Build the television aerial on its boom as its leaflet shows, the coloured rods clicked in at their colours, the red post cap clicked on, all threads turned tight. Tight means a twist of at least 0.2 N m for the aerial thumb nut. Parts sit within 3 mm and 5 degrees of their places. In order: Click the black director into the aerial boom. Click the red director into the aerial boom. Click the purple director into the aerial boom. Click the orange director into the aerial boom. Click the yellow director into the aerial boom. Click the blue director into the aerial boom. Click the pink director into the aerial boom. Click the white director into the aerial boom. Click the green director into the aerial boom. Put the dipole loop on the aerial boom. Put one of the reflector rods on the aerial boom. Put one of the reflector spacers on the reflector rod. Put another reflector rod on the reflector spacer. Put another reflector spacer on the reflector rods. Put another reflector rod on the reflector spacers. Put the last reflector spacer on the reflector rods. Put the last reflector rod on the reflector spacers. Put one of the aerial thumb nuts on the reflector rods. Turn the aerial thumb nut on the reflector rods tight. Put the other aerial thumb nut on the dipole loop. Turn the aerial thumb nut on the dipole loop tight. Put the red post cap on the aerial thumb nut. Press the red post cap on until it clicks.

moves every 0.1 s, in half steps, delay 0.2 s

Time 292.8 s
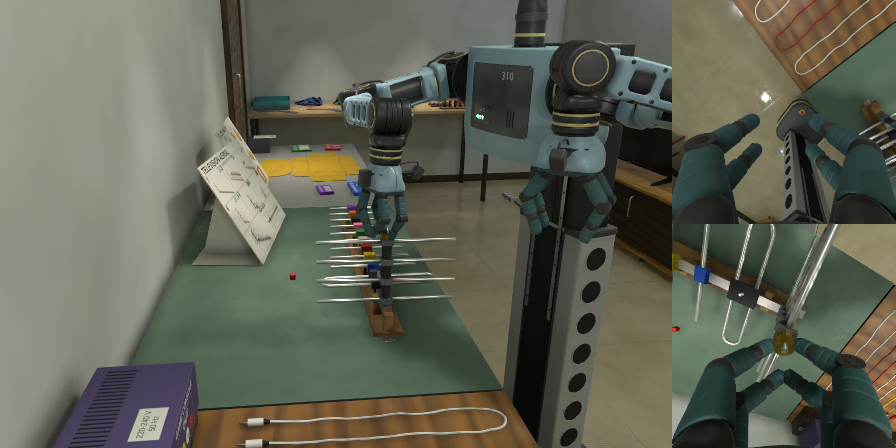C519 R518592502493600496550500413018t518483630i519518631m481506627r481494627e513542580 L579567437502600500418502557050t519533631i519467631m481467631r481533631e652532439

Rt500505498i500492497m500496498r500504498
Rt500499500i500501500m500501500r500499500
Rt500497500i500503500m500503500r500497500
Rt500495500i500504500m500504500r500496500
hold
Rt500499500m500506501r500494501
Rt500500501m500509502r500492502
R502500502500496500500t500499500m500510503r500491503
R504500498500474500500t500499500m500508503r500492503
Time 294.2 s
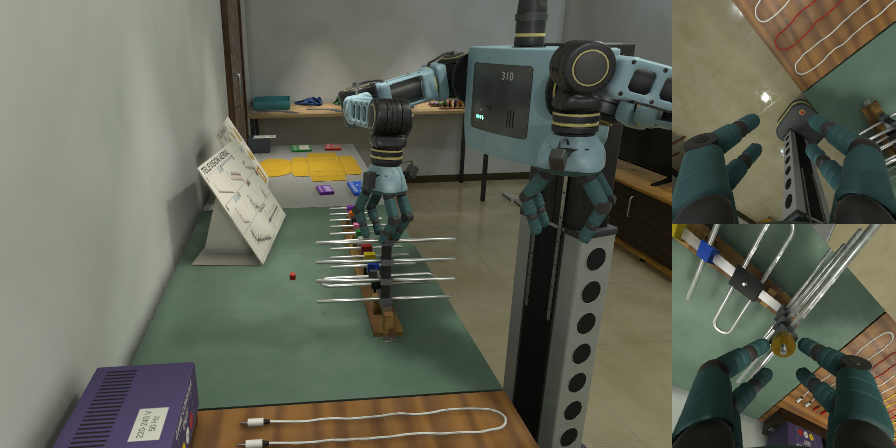C519 R519592500495600494575500433028t518478631i519522631m481522630r481479630e513541580 L579567437502600500418502557050t519533631i519467631m481467631r481533631e652532439

R524498500500340502500
R524498504500338500500
R523498510500338500500
R521500516500338500500
R516500519500340500500
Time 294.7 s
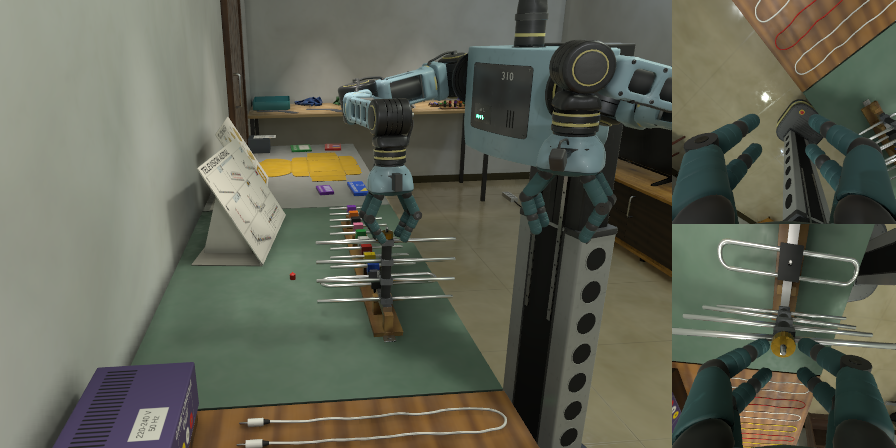C519 R524592499502600492595500532028t518478631i519522631m481522631r481478631e513539580 L579567437502600500418502557050t519533631i519467631m481467631r481533631e652532439

R514500523500340500500
R508498525500340500500
R504498524500338500500
R500498526500338500500
R496500526500338500500
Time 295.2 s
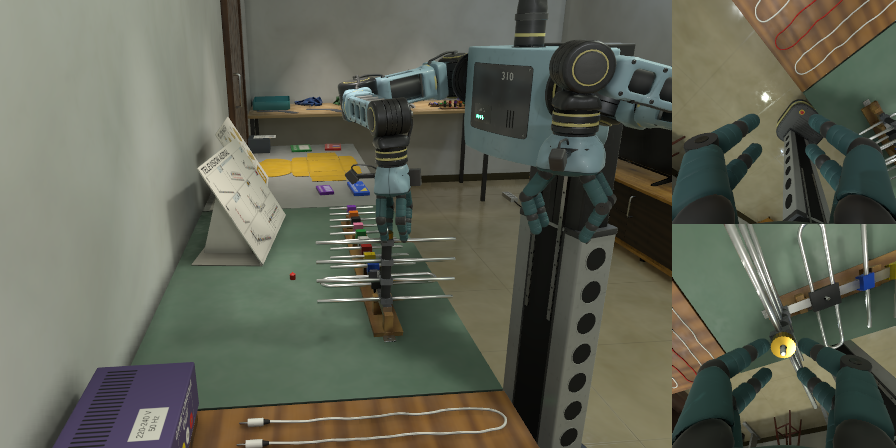C519 R526593503508600499516500599028t518478631i519522631m481522631r481478631e512538580 L579567437502600500418502557050t519533631i519467631m481467631r481533631e652532439

R490500523500338500500
R486498519500338500500
R483498515500340500500
R479498512500340500500
R477500508500340500500
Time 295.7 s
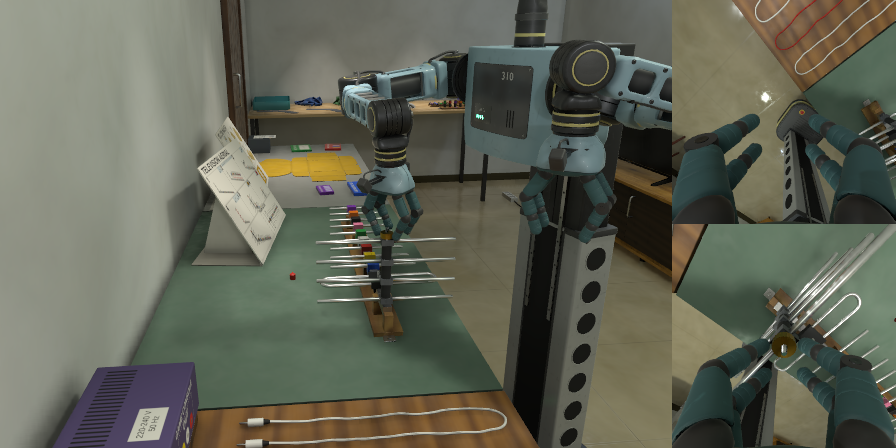C519 R525593507505600507420500559028t518478631i519522631m481522631r481478631e512535580 L579567437502600500418502557050t519533631i519467631m481467631r481533631e652532439

R478500502500338500500
R480500498500338502500
R481498492500338502500
R483498488500338502500
R487498485500342500500
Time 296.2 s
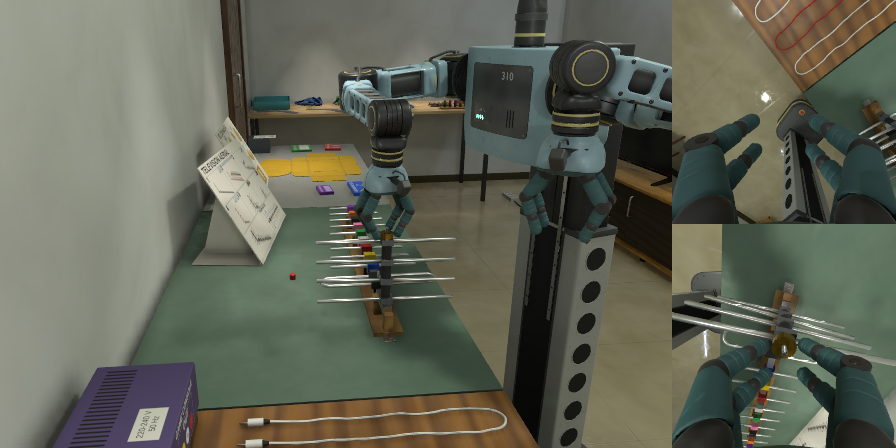C519 R520593508496600507410500456028t518478631i519522631m481522631r481478631e512533580 L579567437502600500418502557050t519533631i519467631m481467631r481533631e652532439

R491500485500362500500
R495498488500390500500
R497498494500430502500
hold
hold
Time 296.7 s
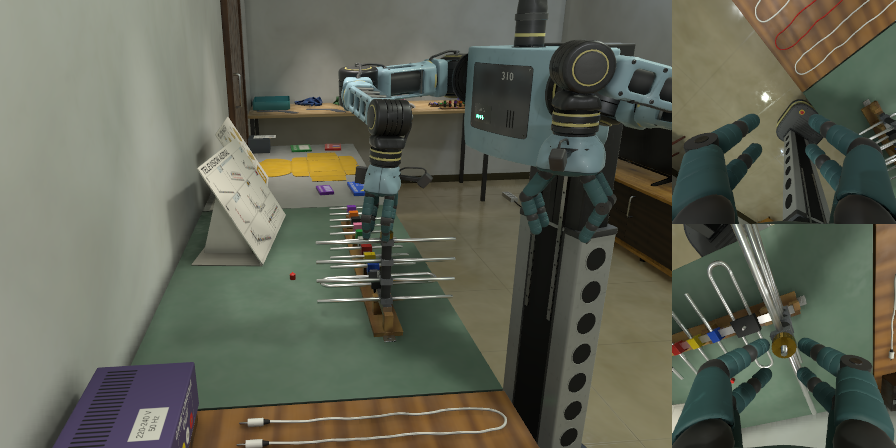C519 R518593505492600501482500402028t518478631i519522631m481522631r481478631e512531580 L579567437502600500418502557050t519533631i519467631m481467631r481533631e652532439

hold
R502500502500498500500
hold
hold
R502498502t500504500i500496500m500495500r500504500
hold
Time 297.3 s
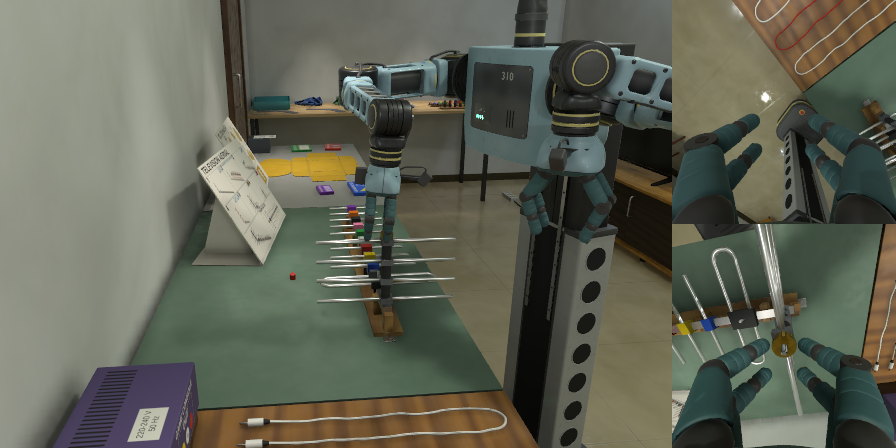C519 R518593504491600500493500400028t518478631i519522631m481522631r481478631e512530580 L579567437502600500418502557050t519533631i519467631m481467631r481533631e652532439

Rt500504500i500496500m500495500
Rt500504500i500496500m500495500r500504500
Rt500499500i500496500
Rt500499500i500501500r500504501
Rt500508497i500489496m500490496r500509497
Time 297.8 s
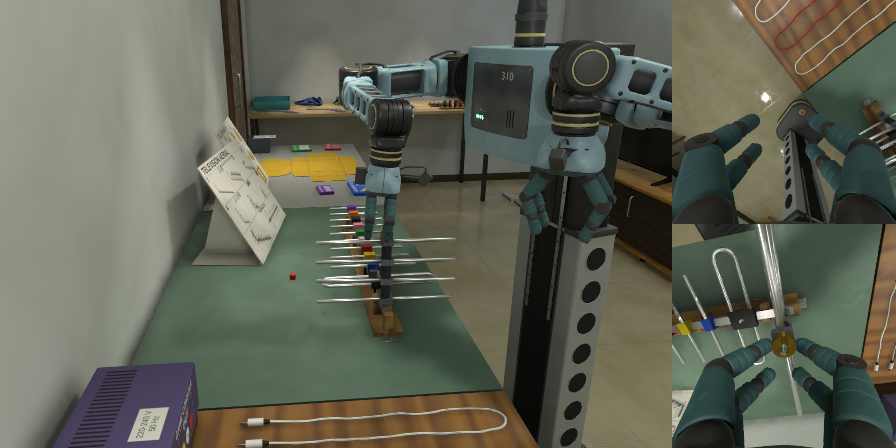C519 R518593504491600501493500400021t518482631i519519631m481516631r481483630e512530580 L579567437502600500418502557050t519533631i519467631m481467631r481533631e652532439

Rt500516494i500478490m500480490r500519491
R502498504500504500500t500521491i500470485m500474485r500525486
R501498506500528500500t500519492m500481489r500518489
R503498510500556500500t500519492i500470485m500482490r500517490
R507498515500596500500e502512498
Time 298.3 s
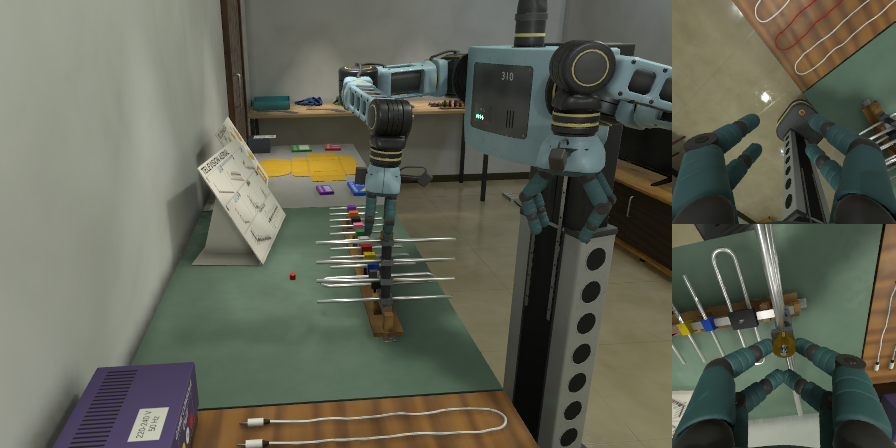C519 R518593504491600501492500400017t518484630i519517631m481505627r481494627e512530580 L579567437502600500418502557050t519533631i519467631m481467631r481533631e652532439

R510498519500626500500
R514498519500646500500
R519498518500656500500
R523498514500660500500
R523498510500660500500
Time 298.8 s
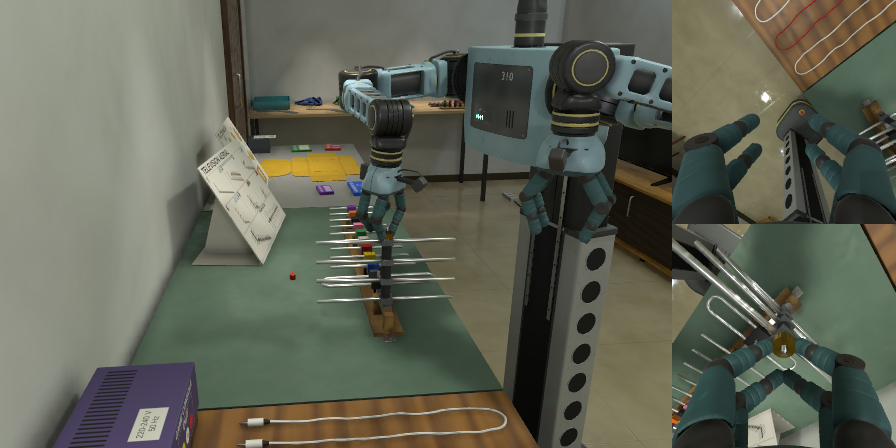C519 R519593507494600506428500430017t518484630i519517631m481504627r481494627e512532579 L579567437502600500418502557050t519533631i519467631m481467631r481533631e652532439

R524498506500660500500
R524498500500660500500
R525498494500662500500
R523498490500662498500
R519498486500662498500
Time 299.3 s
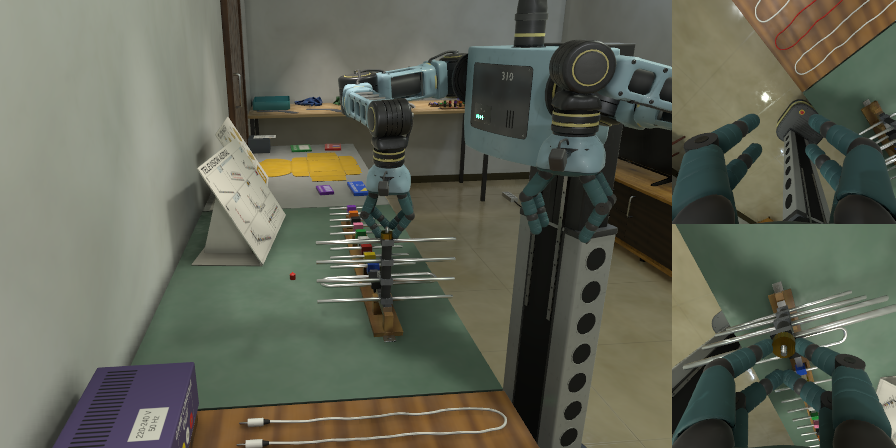C519 R523593508502600509405500530017t518484630i519517631m481504627r481494627e512534579 L579567437502600500418502557050t519533631i519467631m481467631r481533631e652532439

R515498483500662500500
R510498481500662500500
R504498480500660500500
R500498480498660500500
R496498480500660500500
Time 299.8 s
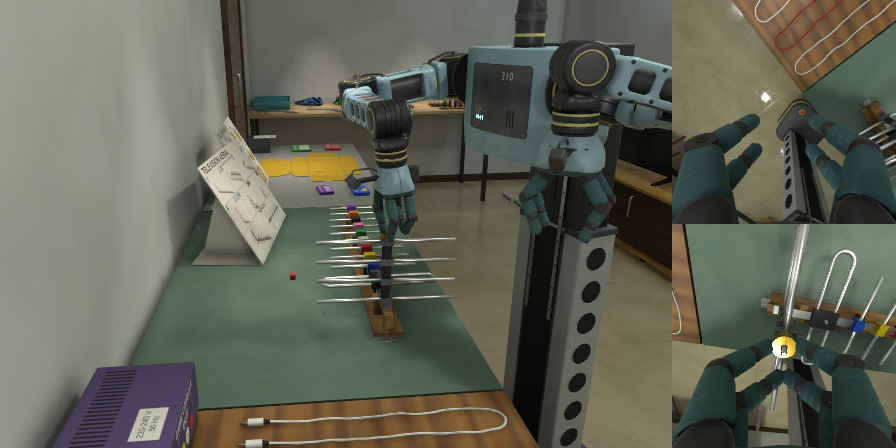C519 R527593504509600502483499599017t518484630i519517631m481504627r481494627e513537579 L579567437502600500418502557050t519533631i519467631m481467631r481533631e652532439

R490498481500662500500e502512500
R485498485500662500500e502512500
R483498488500662500500e502512502
R481498492500662500500
R478498498500662500500
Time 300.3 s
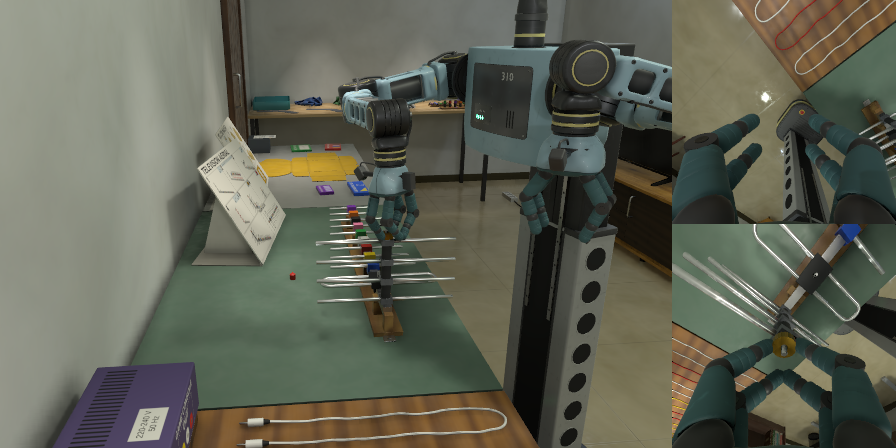C519 R525593500506600493579499561017t518484630i519517631m481504627r481494627e513539580 L579567437502600500418502557050t519533631i519467631m481467631r481533631e652532439

R478498502500660500500
R479498508500660500500
R481498512500656500500
R485496515500638502500
R489496513500610502500
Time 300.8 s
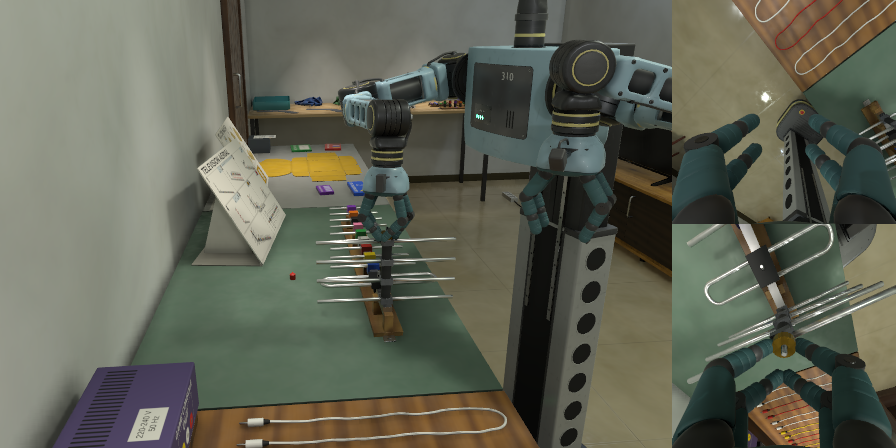C519 R520593500497600492591500458017t518484630i519517631m481504627r481494627e513540580 L579567437502600500418502557050t519533631i519467631m481467631r481533631e652532439

R495498510500572500500
hold
hold
hold
hold
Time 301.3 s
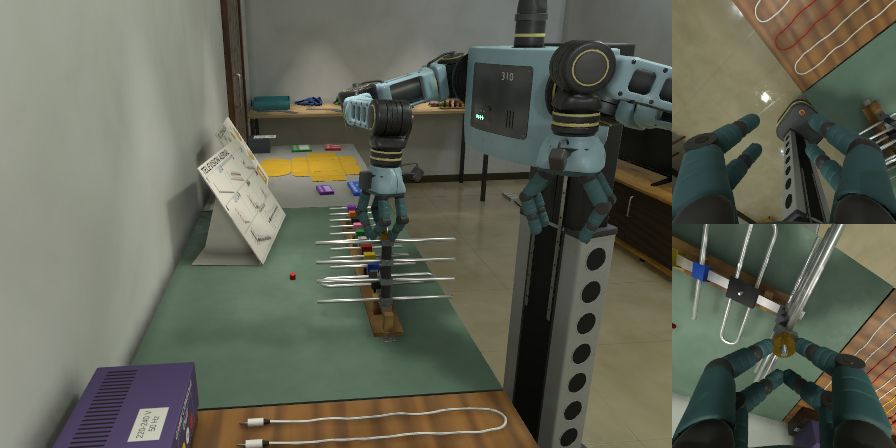C519 R518593501493600496551500414017t518484630i519517631m481504627r481494627e513542580 L579567437502600500418502557050t519533631i519467631m481467631r481533631e652532439

hold
Rt500515494i500477489m500487492r500513493
Rt500505498i500492497m500495498r500505498
Rt500499500i500501500m500501500r500499500
Rt500497500i500503500m500503500r500497500
Rt500496500i500505500m500505500r500496500
hold
Ri500502500m500506501r500494501
Rm500509502r500492502
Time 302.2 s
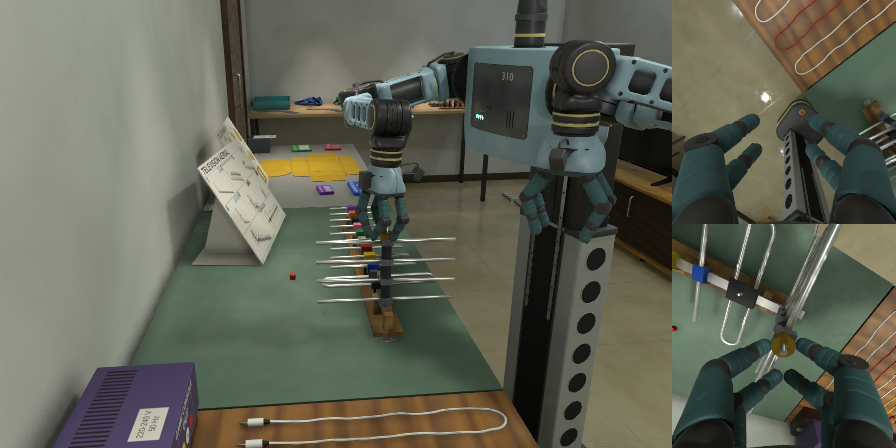C519 R518593501493600496550500414025t518479630i519521631m481508627r481490628e513542580 L579567437502600500418502557050t519533631i519467631m481467631r481533631e652532439

R502498502500496500500m500510502r500491502
R504498500500474500500m500509502r500493502
R506496497500444500500i500501500m500506502r500495502
R511496493500406500500
R515498491500374500500t501499501m500502501r500498501
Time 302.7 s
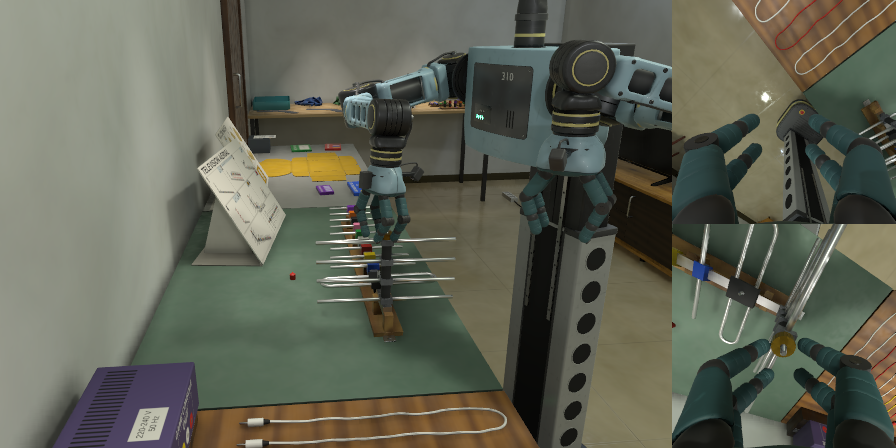C519 R518593501493600495556500417027t518478630i519522631m481519630r481480630e513541580 L579567437502600500418502557050t519533631i519467631m481467631r481533631e652532439

R521498494500354500500
R522498496498344502500
R524498502498340500500
R524498506498340500500
R523500512500340500500
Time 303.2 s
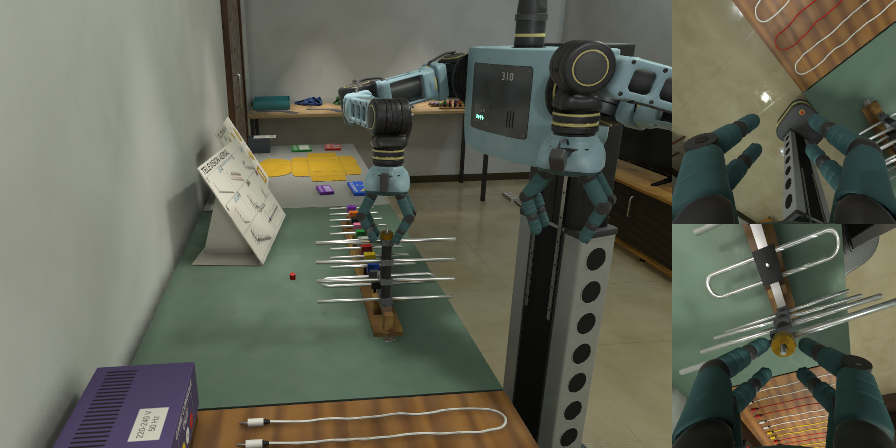C519 R522592499499600492599500489029t519477631i519523631m481522631r481478631e513540580 L579567437502600500418502557050t519533631i519467631m481467631r481533631e652532439

R521500516498340500500
R518500520498338500500
R514498521498338500500
R510498525500338502500
R504498524500338502500
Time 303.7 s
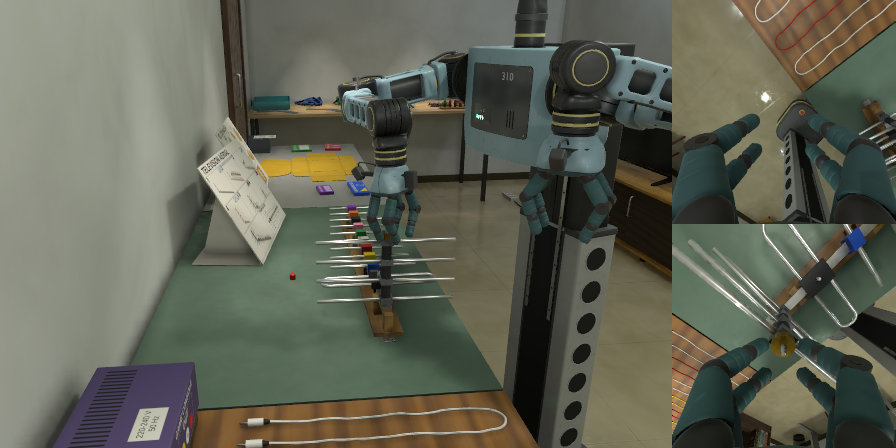C519 R526593501507600495556500583029t519477631i519523631m481522631r481478631e512538580 L579567437502600500418502557050t519533631i519467631m481467631r481533631e652532439

R500500526500340500500
R494500526500340500500
R490500523500340500500
R486498519500338500500
R483498517500338500500
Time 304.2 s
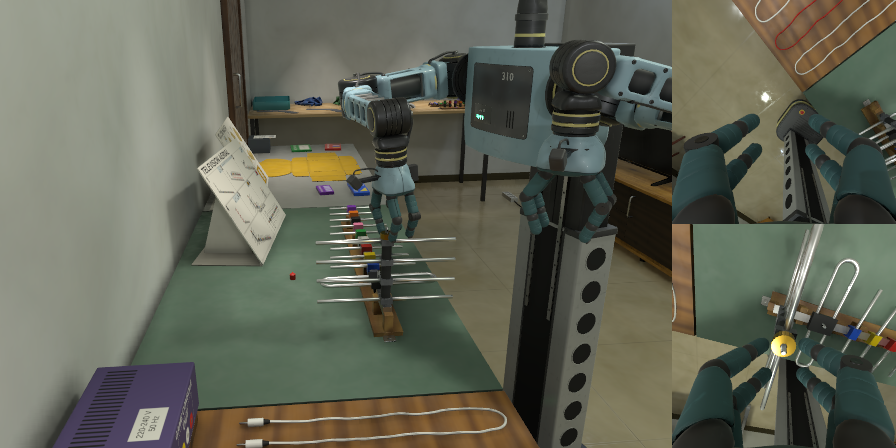C519 R526593506507600504452500588029t519477631i519523631m481522631r481478631e512536580 L579567437502600500418502557050t519533631i519467631m481467631r481533631e652532439

R479498512500338500500
R477498506500338500500
R478498502500340500500
R480500496500340500500
R481500492500340500500
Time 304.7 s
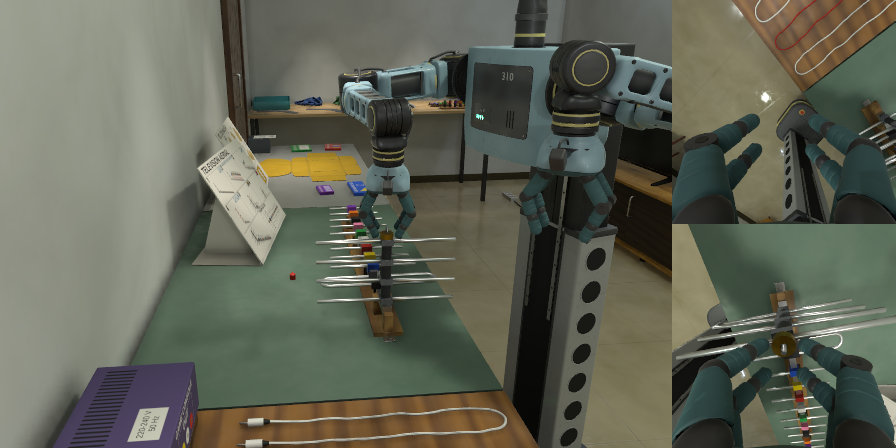C519 R522592508500600508400500498029t519477631i519523631m481522631r481478631e512534579 L579567437502600500418502557050t519533631i519467631m481467631r481533631e652532439

R483500488500338500500
R487498485500342500500
R491498485500362500500
R495498488498390500500
R499498494498430502500
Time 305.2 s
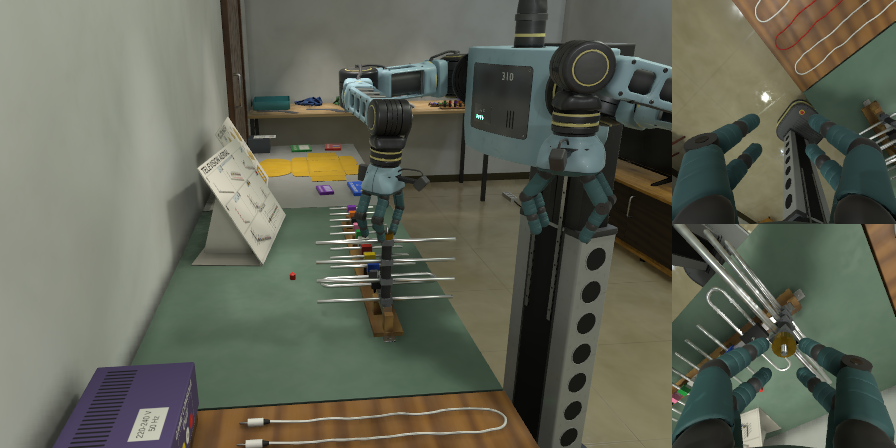C519 R518593506493600504454501411029t519477631i519523631m481522631r481478631e512531579 L579567437502600500418502557050t519533631i519467631m481467631r481533631e652532439

hold
hold
R500500502500496500500
hold
hold
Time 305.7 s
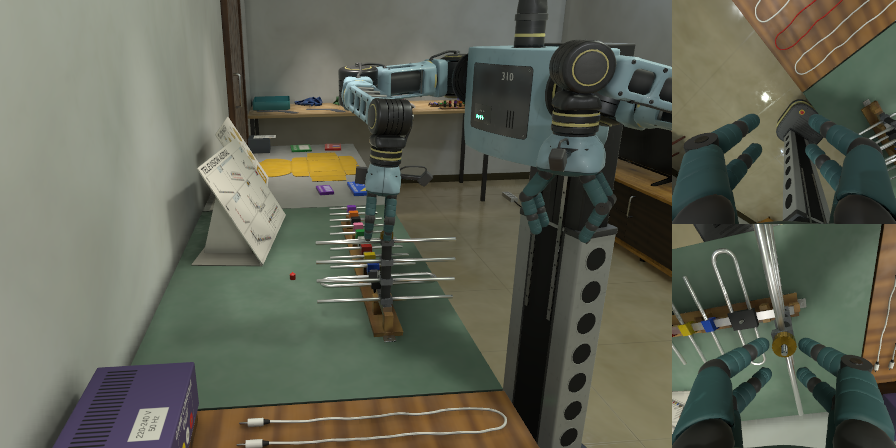C519 R518592504491600500492500400029t519477631i519523631m481522631r481478631e512530580 L579567437502600500418502557050t519533631i519467631m481467631r481533631e652532439

hold
R502498502t500506500i500495500m500495500r500505500
hold
R502496502t500506500r500505500
Rt500501499i500495500m500495500r500505500
Rt500506498i500493498m500494498r500506498
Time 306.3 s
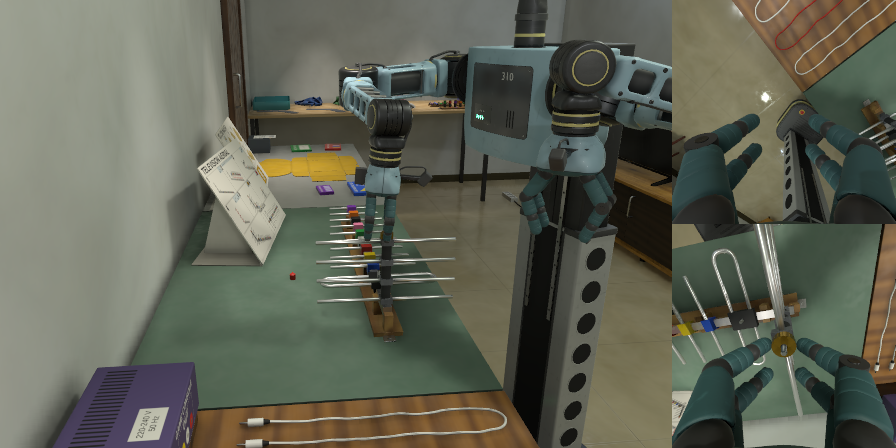C519 R518593504492600501492500400022t519481632i519520631m481519631r481481631e512531579 L579567437502600500418502557050t519533631i519467631m481467631r481533631e652532439

Rt500513495i500482493m500484493r500516493
Rt500520491i500473486m500476487r500525486
Rt500521490i500471485m500478488r500522487
R502498504500504500500t499521490i500471485r500517490
R501498506500526500500t499521491
